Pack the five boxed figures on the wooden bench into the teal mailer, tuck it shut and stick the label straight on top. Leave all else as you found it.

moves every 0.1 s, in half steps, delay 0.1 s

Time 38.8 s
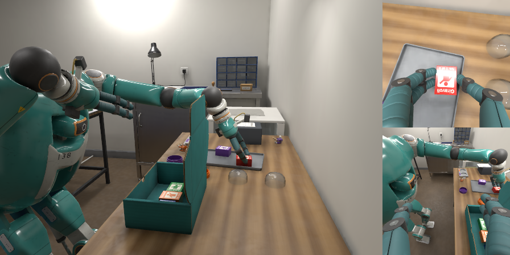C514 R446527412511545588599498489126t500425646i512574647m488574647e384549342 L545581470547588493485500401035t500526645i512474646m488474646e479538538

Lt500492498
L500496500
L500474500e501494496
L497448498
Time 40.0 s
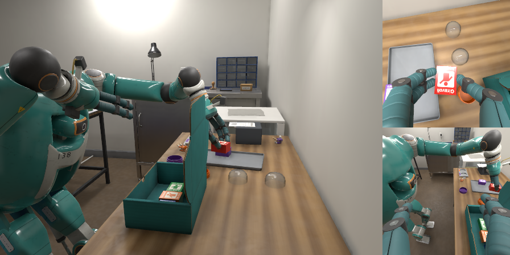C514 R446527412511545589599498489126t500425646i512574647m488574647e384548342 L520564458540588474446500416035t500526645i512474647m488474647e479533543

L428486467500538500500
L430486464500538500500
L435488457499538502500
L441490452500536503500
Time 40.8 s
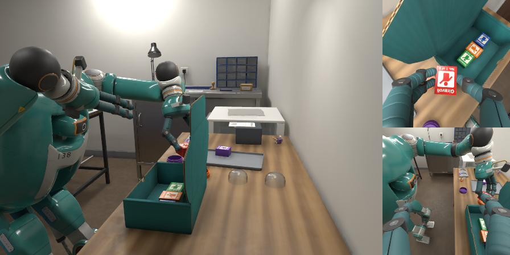C514 R446527412511545588599498489126t500425646i512574647m488574647e384548342 L494559437520588457409500459035t500526645i512474647m488474647e480532533

L479500423499538502500
L485502419499536502500
L487502416500536500500
L487502416498538499500
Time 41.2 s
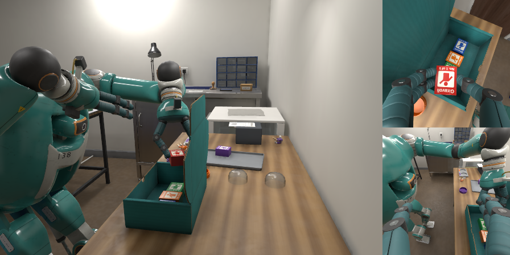C514 R446527412511545588599498489126t500425646i512574647m488574647e384548342 L489560419506588453401500487035t500526645i512474647m488474647e479531518

L486500418498538499500
L486500421498536499500
L490500433498530499500
L493502452500522500500
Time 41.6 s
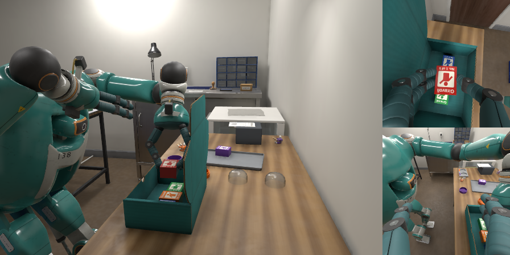C514 R446527412511545588599498489126t500425646i512574647m488574647e384548342 L486560402493588453401500514035t500526645i512474647m488474647e474528501

L496502472500512500500
L498500489498504499500
L500500497
hold
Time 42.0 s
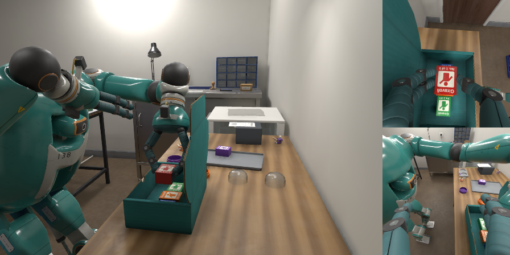C514 R446527412511545588599498489126t500425646i512574647m488574647e384548342 L485560398491588453402500519035t500526645i512474647m488474647e472527496

hold
L501522496500502500500
L499542492
L498552489
L498546489
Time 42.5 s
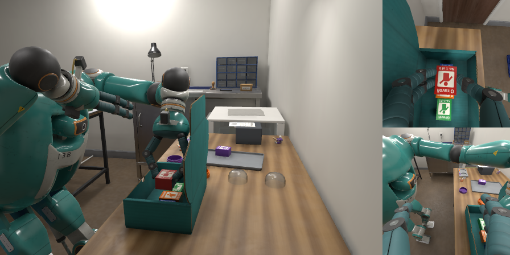C514 R446527412511545588599498489126t500425646i512574647m488574647e384548342 L485566397490588453402500520035t500526645i512474647m488474647e471531495

L498540493e493526492
L500528497501500498500e494520495
L500516497
hold
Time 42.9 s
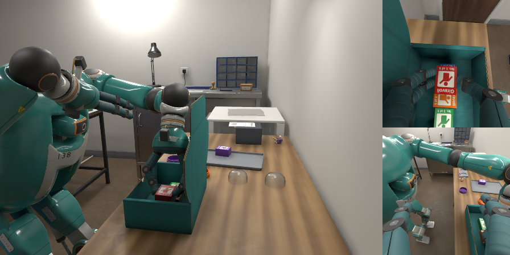C514 R446527412511545588599498489126t500425646i512574647m488574647e384548342 L485574396490588453402500520035t500526645i512474647m488474647e470535494

L500500500
hold
Lt500495499i500505498m500505498
Lt500498500i500502500m500502500
Lt500501500i500499500m500499500
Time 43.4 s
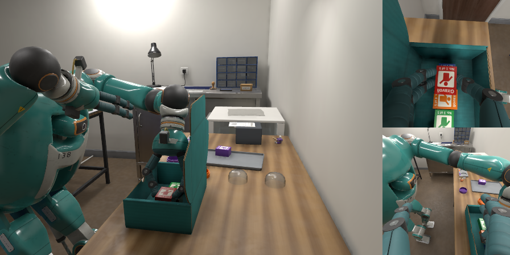C514 R446527412511545588599498489126t500425646i512574647m488574647e384548342 L484574396491588453402500520036t500527645i512474646m488474646e470535494

Lt500502499i500498500m500497500
Lt500503500i500496500m500496500
Lt500504500i500495500m500496500
Lt500506500i500493500m500494500
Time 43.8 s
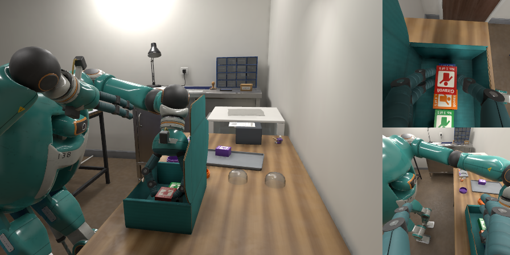C514 R446527412511545588599498489126t500425646i512574647m488574647e384548342 L484574396491588453402500520042t500530645i512471647m488471647e470535494

Lt500506500m500495500
hold
hold
L500496500
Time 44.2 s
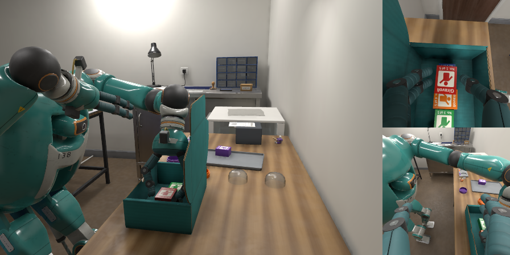C514 R446527412511545588599498489126t500425646i512574647m488574647e384548342 L484574396491588453402500520053t500536645i512465647m488466647e470535494

L500476503
L501452508
L503438527500494500500
L506438549500484500500
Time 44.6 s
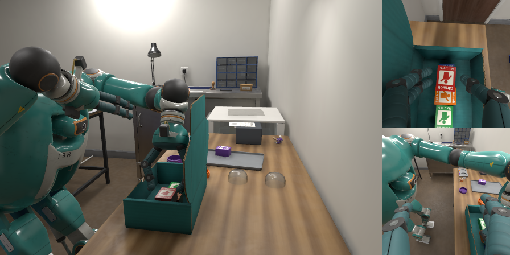C514 R446527412511545588599498489126t500425646i512574647m488574647e384548342 L485567397491588453402500520053t500536645i512465647m488466647e472530497

L511462577502474501500
L512486598500468503500
L513498604499466502500
L512500605502466501500
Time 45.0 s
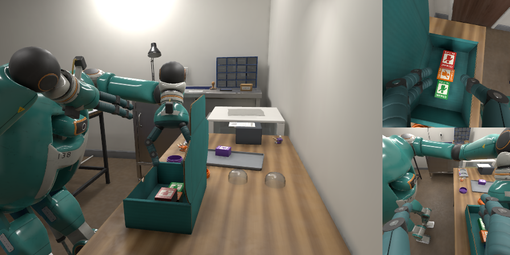C514 R446527412511545589599498489126t500425646i512574647m488574647e384548342 L488560415501588452400500499053t500536645i512465647m488466647e478531517

L512500603502466501500e509514593
L512498603502464501500e501512590
L513500604502464501500
L514498602502466501500
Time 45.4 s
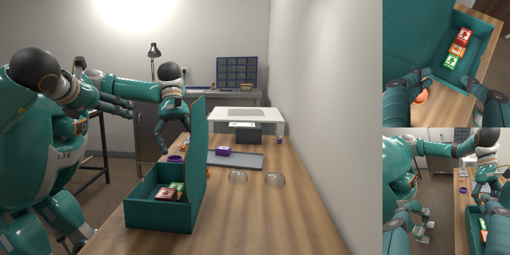C514 R446527412511545589599497489126t500425646i512574647m488574647e384548342 L491559438513588454404500472053t500536645i512465647m488466647e479534538

L517504602503464502500
L525500598502464501500
L534504592502464501500
L544506589502464501500
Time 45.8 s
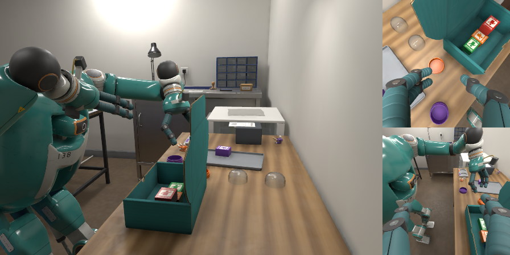C514 R446527412511545589599498489126t500425646i512574647m488574647e384548342 L496559461525588460415500447053t500536645i512465647m488466647e476533556

L555510585502464501500
L562512578500466500500
L567514574502466501500
L570512574502464501500
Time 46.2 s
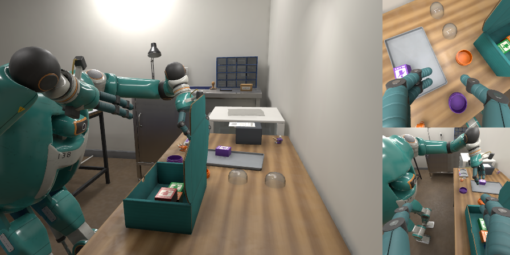C514 R446527412511545589599498489126t500425646i512574647m488574647e384548342 L509562479534589468433499426053t500536645i512465647m488466647e471532568

L570512574501464498500
L566512568501466498500
L553510553500474500500
L536506536500482500500
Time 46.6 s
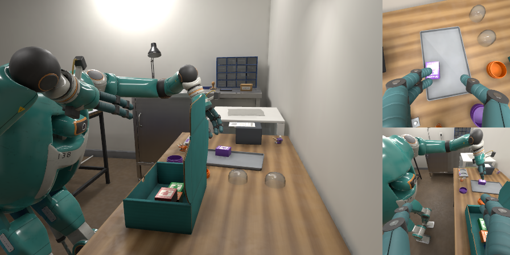C514 R446527412511545588599498489126t500425646i512574647m488574647e384548342 L524564494540589479454500411053t500536645i512465647m488466647e469531572

L520504520501490498500
L509502509
L502502504500498500500
L500500500
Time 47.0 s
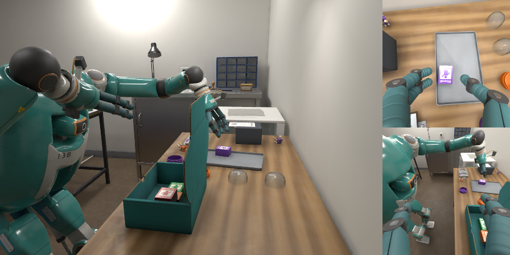C514 R446527412511545588599498489126t500425646i512574647m488574647e384548342 L528565498542589482460500408053t500536645i512465647m488466647e468531573

hold
hold
hold
L505524496
L511546495
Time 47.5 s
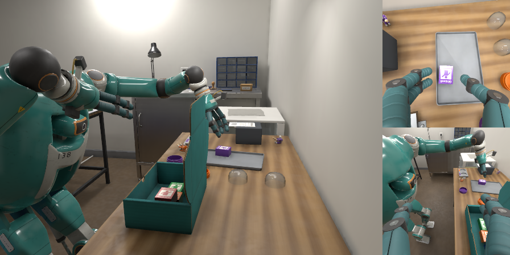C514 R446527412511545588599498489126t500425646i512574647m488574647e384548342 L528565498542589482460500408053t500536645i512465647m488466647e468532573

L511556495
L508550496500498500500
L504546498
L501534498
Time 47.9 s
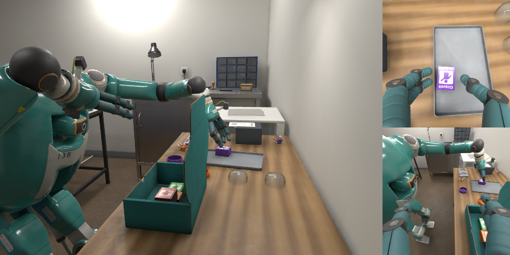C514 R446527412511545588599498489126t500425646i512574647m488574647e384548342 L530577497542589482461500408053t500536645i512465647m488466647e468537571

L500518500
hold
hold
Lt500496501i500504500m500504500
Lt500489501i500512500m500512500
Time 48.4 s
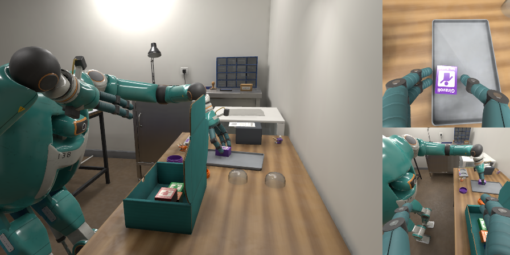C514 R446527412511545588599498489126t500425646i512574647m488574647e384548342 L530581497542589482461500408053t500536645i512465647m488466647e468538572

Lt500488500i500512500m500512500
Lt500488500i500512500m500512500
Lt500498499i500501499m500501499
Lt500495497i500502498m500503498
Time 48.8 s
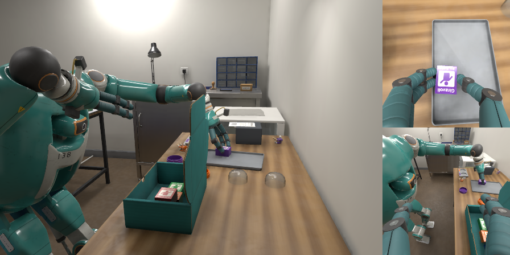C514 R446527412511545588599498489126t500425646i512574647m488574647e384548342 L530580497542589482461500408036t500528647i512474647m488474647e468538572

Lt500491497i500505498m500506498
Lm500506498
Li500506499m500507498
hold
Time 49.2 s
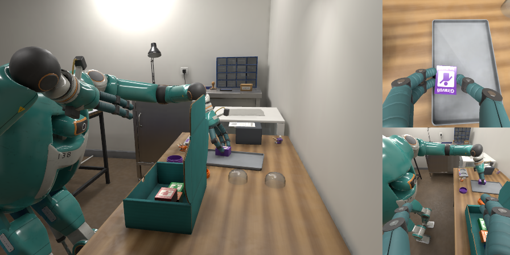C514 R446527412511545588599498489126t500425646i512574647m488574647e384548342 L530581497542589482461500408035t500526645i512474646m488474646e468538572

L500496500t500492498i500507499
L500476500
L497454498500502500500
L489442485500508500500
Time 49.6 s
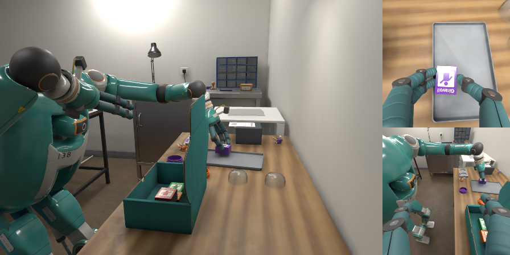C514 R446527412511545588599498489126t500425646i512574647m488574647e384548342 L530576497542589482460500408035t500526645i512474647m488474646e468536571

L476440468500518500500
L465458450500526500500
L457478437500532500500
L452486430502536501500
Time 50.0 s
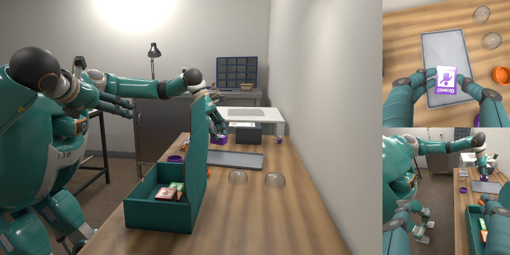C514 R446527412511545588599498489126t500425646i512574647m488574647e384548342 L523566487538589474444500417035t500526645i512474647m488474646e471533568

L452488430500536500500
L452488430500534500500
L452488430500536500500
L452486430500536500500
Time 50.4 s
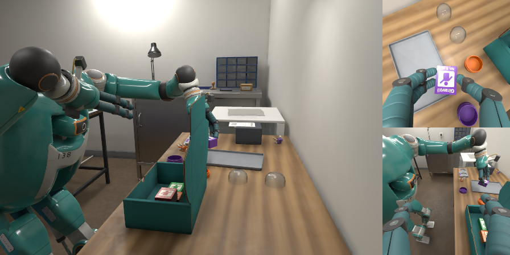C514 R446527412511545588599498489126t500425646i512574647m488574647e384548342 L512563471530589466424500435035t500526645i512474647m488474646e474533560

L454488431500536500500
L455488430500536500500
L458488429499534502500
L462490427499534502500
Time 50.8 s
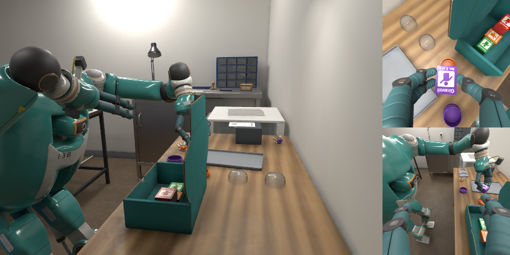C514 R446527412511545588599498489126t500425646i512574647m488574647e384548342 L501561455519589459409500458035t500526645i512474647m488474646e478533549

L465492425500536500500
L469496423498536499500
L473496421498534499500
L479498420500534500500
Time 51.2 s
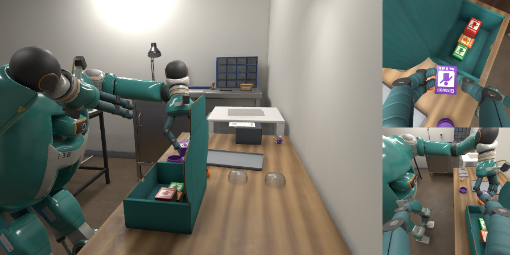C514 R446527412511545588599498489126t500425646i512574647m488574647e384548342 L494559438508589455401500484035t500526645i512474647m488474646e480532534

L481500417500536500500
L484502417498536499500
L486502418498534499500
L488502435500526500500
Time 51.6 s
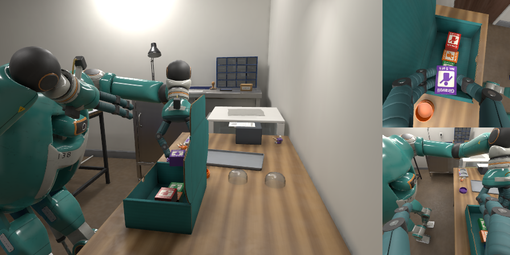C514 R446527412511545588599498489126t500425646i512574647m488574647e384548342 L490560420495589455401500511035t500526645i512474647m488474646e478530516

L491502454500518500500
L496500475498510499500
L498500489498504499500
L500500497
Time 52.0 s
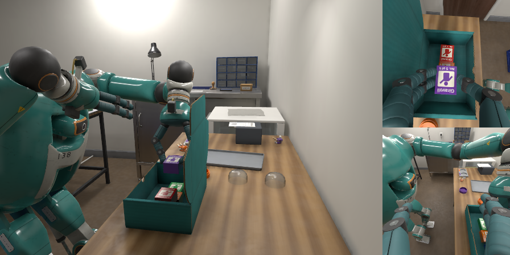C514 R446527412511545588599498489126t500425646i512574647m488574647e384548342 L488560413491589455402500520035t500526645i512474647m488474646e477529509

hold
hold
L499522494
L495544489
L495552486
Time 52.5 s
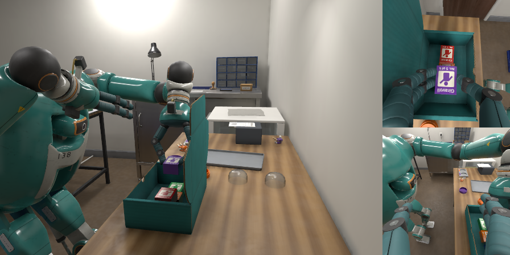C514 R446527412511545588599498489126t500425646i512574647m488574647e384548342 L488563412491589455402500520035t500526645i512474647m488474646e476532509

L497548488
L497540490
L498528496
L498516499
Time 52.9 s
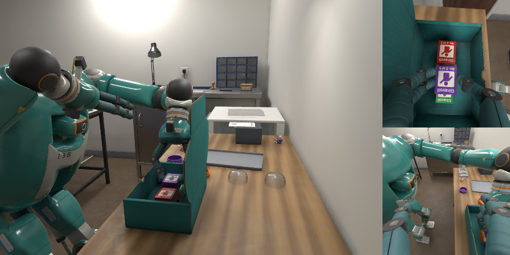C514 R446527412511545588599498489126t500425646i512574647m488574647e384548342 L487573410491589455402500520035t500526645i512474647m488474646e475536508

hold
hold
Rt500508500i500492500m500492500 Lt500496499i500503499m500503499
Rt500512500i500488500m500488500 Lt500501500i500501500m500501500
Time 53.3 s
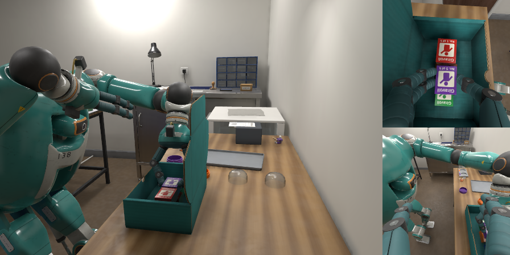C514 R446527412511545588599498489126t500425646i512573647m488573647e384548342 L487574410491589455402500520035t500527645i512474647m488474646e475536508

Rt500511500i500489500m500489500 Lt500502500i500498500m500499500
Rt500508499i500490499m500490499 Lt500502500i500497500m500497500
Rt500507500i500489500m500489500 Lt500503500i500496500m500496500
Rt500506500i500489500m500489500 Lt500505500i500495500m500495500
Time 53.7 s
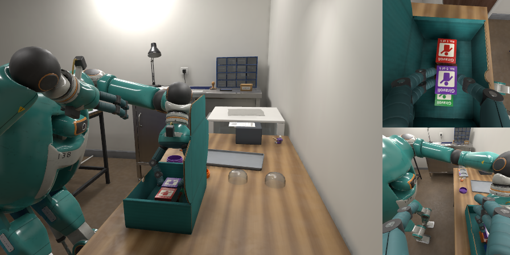C514 R446527412511545588599498489102t500439646i512558647m488558647e384548342 L487574410491589455402500520040t500529646i512472647m488472646e475536508

Rt500506500i500488500m500488500 Lt500504500
Rt500507500i500489500m500489500
Rt500508500i500489500m500489500
Rt500508500i500488500m500488500
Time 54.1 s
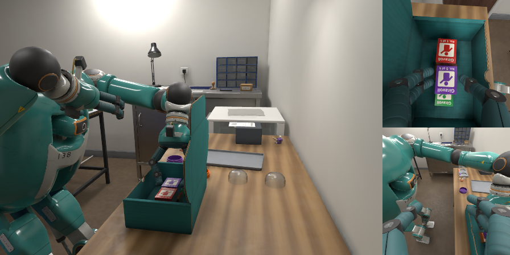C514 R446527412511545588599498489080t500447646i512544647m488544647e384548342 L487574410491589455402500520048t500533645i512468647m488468646e475536508

Rt500509500i500490500m500490500
Rt500509500i500495500m500495500
Rt500509500i500497500m500497500
Rt500510500
